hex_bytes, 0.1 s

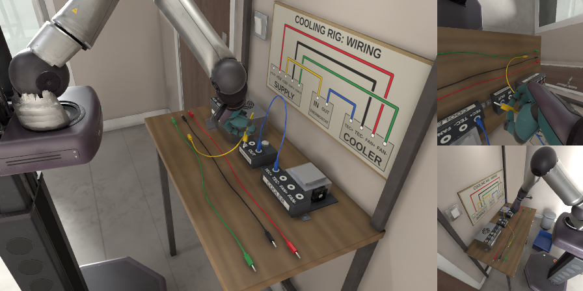R 85 506 761, 66 74 11, -61 44 66, 0, tips 16 35 106, 19 56 108, 7 45 63, -10 43 56, -22 41 51. Base. Camera 660, 0 58 81, 100 0 0

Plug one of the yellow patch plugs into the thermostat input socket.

7918858098547D08BEFFA800800800800800800800800800800800800800800800800800800
